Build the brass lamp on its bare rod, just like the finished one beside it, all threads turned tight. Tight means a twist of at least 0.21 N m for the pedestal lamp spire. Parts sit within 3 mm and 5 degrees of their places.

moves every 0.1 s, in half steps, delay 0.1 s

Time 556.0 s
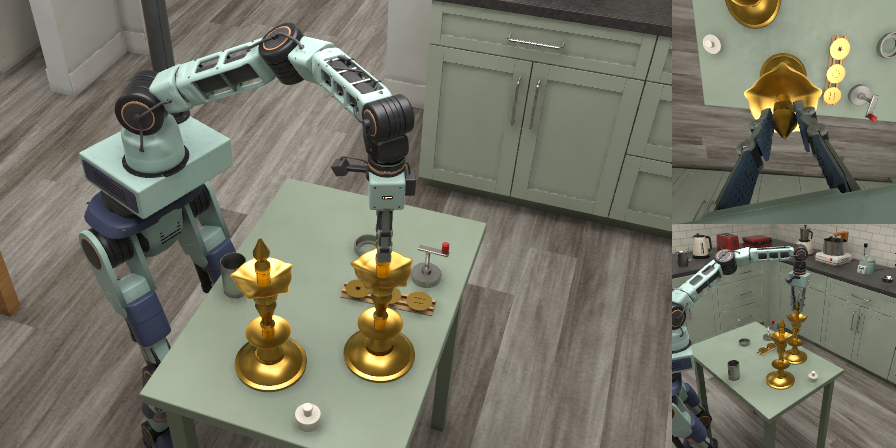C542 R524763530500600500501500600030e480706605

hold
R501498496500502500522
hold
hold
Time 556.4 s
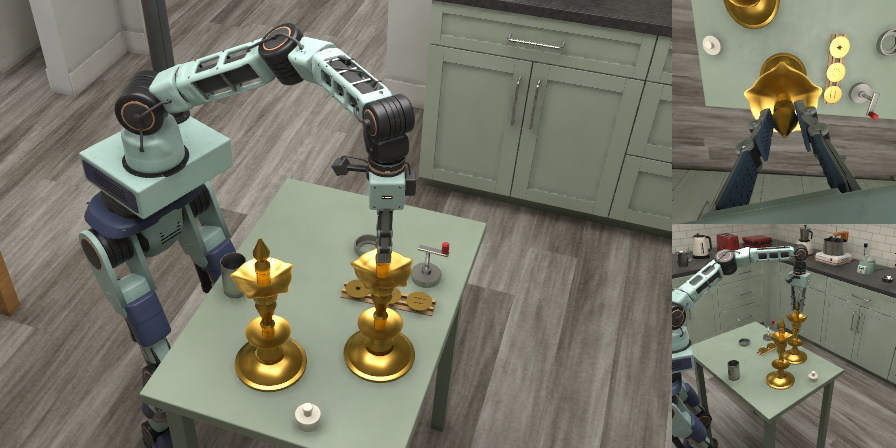C542 R524763529500600500502500600041e480706604

hold
hold
hold
R500486500
R500460500
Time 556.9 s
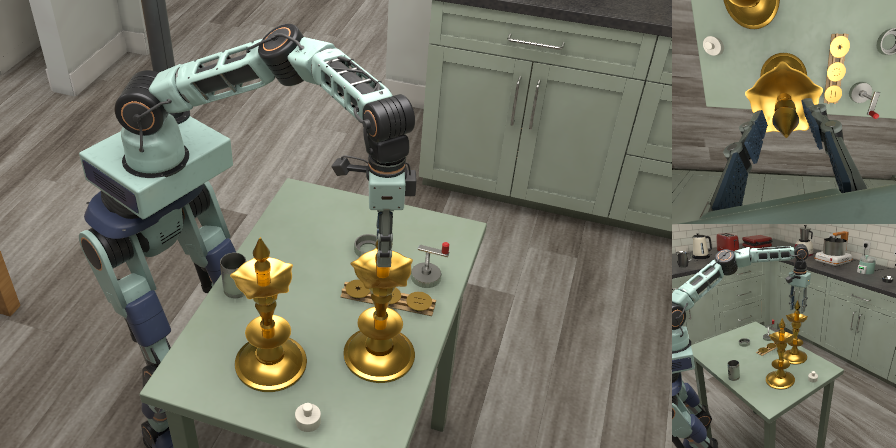C542 R524763529500600500502500600052e480706604

R498432500
R496410501
R481410515
R455434536e487458547
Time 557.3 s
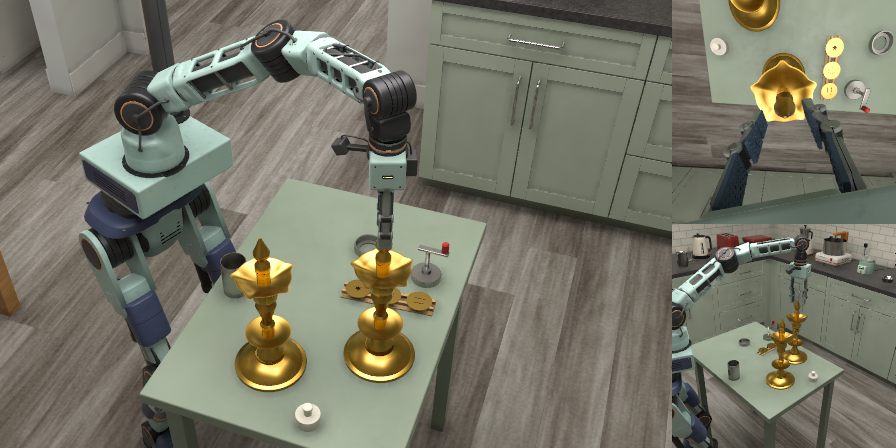C542 R523747529500600500502500600052e475699600

R435460555e491454587
R423478563e486452602
R426490558e481460589
R441494546e482472566
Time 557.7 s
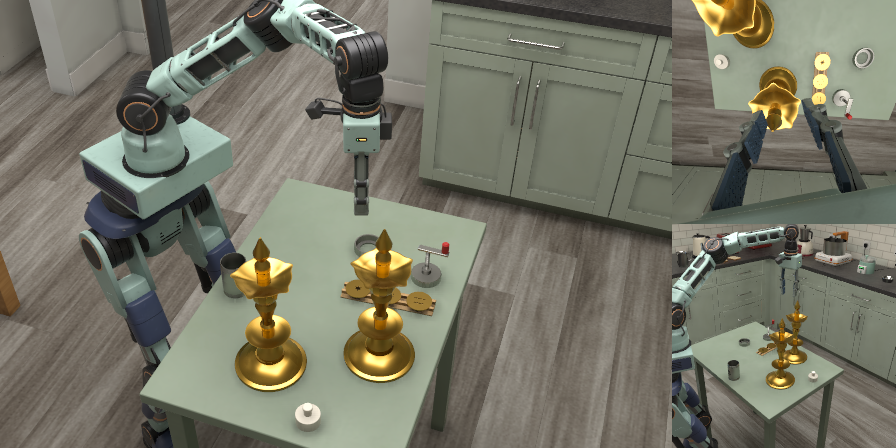C542 R509739541501600500502500600052e471689620

R462498528
R484500510
R497502503
hold
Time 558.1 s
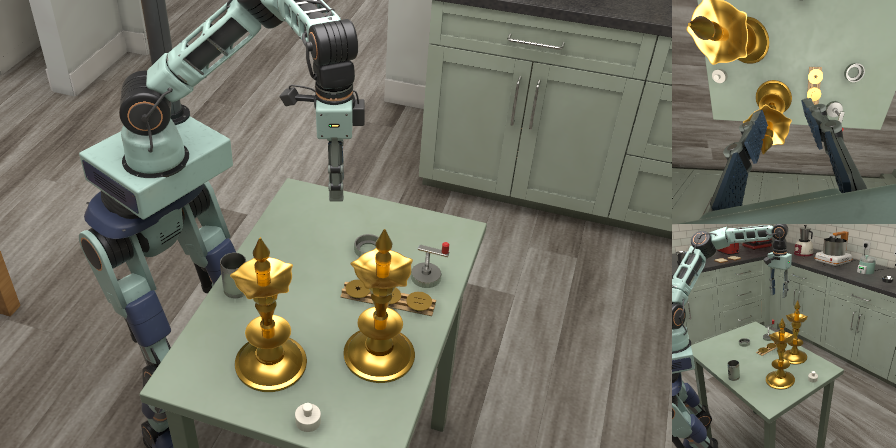C542 R502738546501600500502500600052e470687626

R500500500
hold
hold
hold
